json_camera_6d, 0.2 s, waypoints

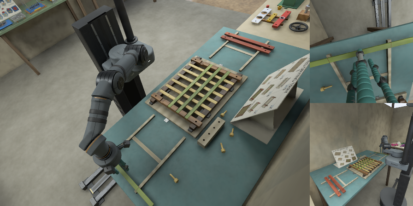R -161 310 859, 19 58 79, -95 -10 30, 43. Base. Camera 869, -18 -60 -78
{"arm": {"position": [-0.161, 0.310, 0.859], "rotation": [-0.253, 0.807, -0.533, -0.949, -0.102, 0.297], "gripper": 0.043}, "base": [0.000, 0.000, 0.000]}

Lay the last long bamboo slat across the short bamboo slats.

{"arm": {"position": [-0.160, 0.318, 0.864], "rotation": [-0.251, 0.800, -0.545, -0.950, -0.096, 0.296], "gripper": 0.043}, "base": [0.000, 0.000, 0.000]}
